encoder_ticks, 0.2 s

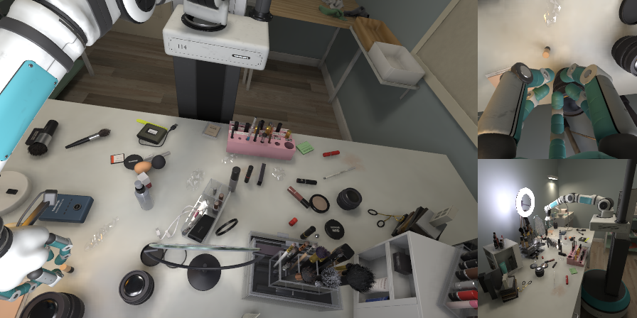R joints 16 72 41 0 66 -42, 770 -200 138, 0 -1 -100, 89 45 0, 24, tips 0 -20 147, 19 -6 147, 12 16 147, -11 16 147, -19 -6 147. Torso joints 720. Base. Camera 836 111 661, -60 8 -80, -6 99 14
2226,2872,2514,2045,2802,1567,24,0,-20,147,19,-6,147,12,16,147,-11,16,147,-19,-6,147,720,0,0,2048

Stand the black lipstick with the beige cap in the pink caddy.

2236,2890,2512,2048,2792,1550,24,0,-20,147,19,-6,147,12,16,147,-11,16,146,-19,-7,146,720,0,0,2048
